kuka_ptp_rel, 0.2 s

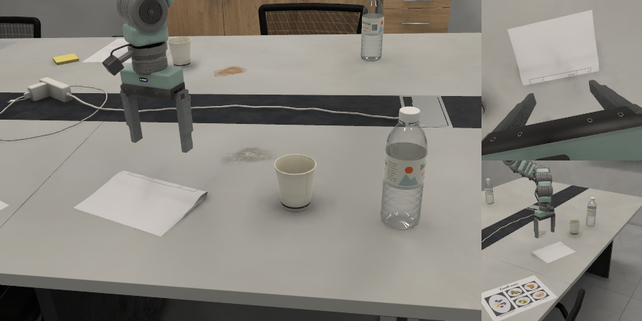R joints 53 6 -30 22 -59 -35 -31, 545 -201 844, 1 0 -100, -32 -95 -1, 110. Torso joints 385. Camera 1445 146 1289, -86 -18 -47, -18 98 -6

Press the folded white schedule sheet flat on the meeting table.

PTP_REL {A1 -0.56, A2 -0.05, A3 -0.07, A4 0.29, A5 -0.43, A6 -0.15, A7 -0.49}
